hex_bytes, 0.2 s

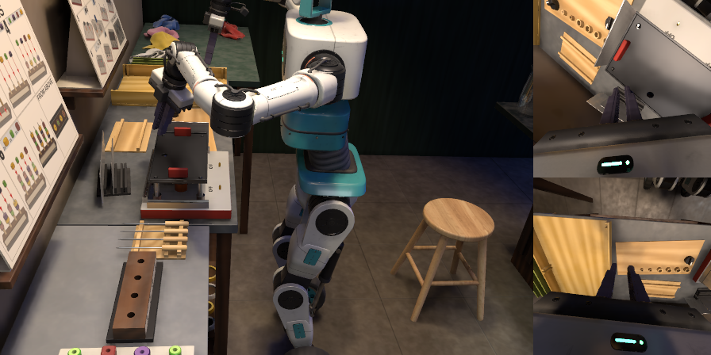R -170 593 1814, -21 98 0, 0 0 -100, 26. L -259 643 1331, -30 92 26, 69 40 -60, 13. Base. Camera 806, 3 51 86, 100 -7 0

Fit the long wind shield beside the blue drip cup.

800800800800800800CC765D85080A84EA3A4C5E58800800800
